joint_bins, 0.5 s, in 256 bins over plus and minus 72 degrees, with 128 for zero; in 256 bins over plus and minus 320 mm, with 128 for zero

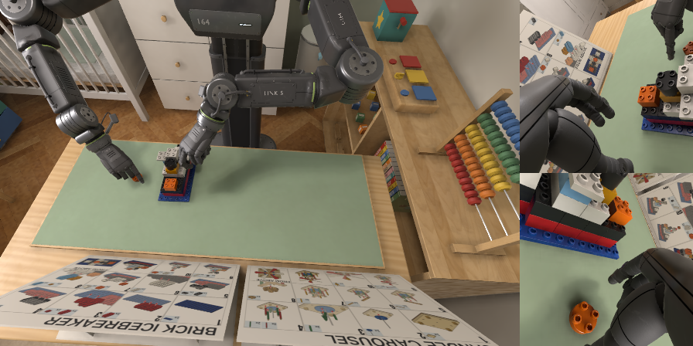R joints 54 69 -90 99 97 -26 -38, 439 -273 46, 0 0 -100, 60 80 0, 52, tips 12 -4 104, 13 85 105, 5 36 62, -8 34 56, -18 33 50. L joints 72 26 -90 110 46 -61 48, 452 -38 173, 1 -1 -100, -71 70 -2, 44, tips 13 -11 105, 20 -68 105, 5 -68 105, -9 -34 55, -18 -33 50. Torso joints 741. Base. Camera 803 132 700, -51 0 -86, -5 100 3

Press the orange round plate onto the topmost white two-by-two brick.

121 122 130 118 135 131 117 92 128 132 124 128 123 123 128 128 128 128 128 128 128 128 128 128 128 128 128 128 128 128 138 128 128 128 128 128 128 128 128 128 128 128 128 128 128 128 128 128 128 128
